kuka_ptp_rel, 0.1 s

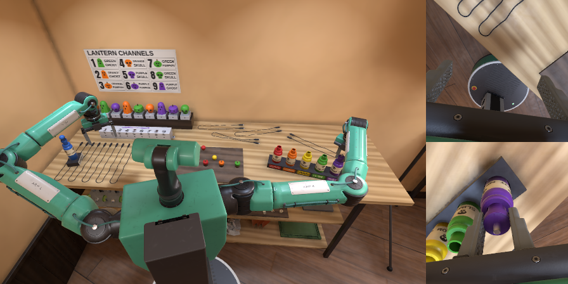R joints 81 105 -73 68 -91 98 -155, 272 -877 155, -1 0 -100, -88 -47 0, 30. L joints 127 52 -107 98 -66 99 -118, 558 308 303, 0 0 -100, 29 -96 0, 110. Torso joints 554. Base. Camera -415 -48 1010, 74 -15 -65, -22 -97 -2

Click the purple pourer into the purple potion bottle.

R: PTP_REL {A1 -0.13, A2 0.06, A3 -0.54, A4 0.08, A5 0.30, A6 -0.59, A7 0.04}
R: GRIP(0.4)
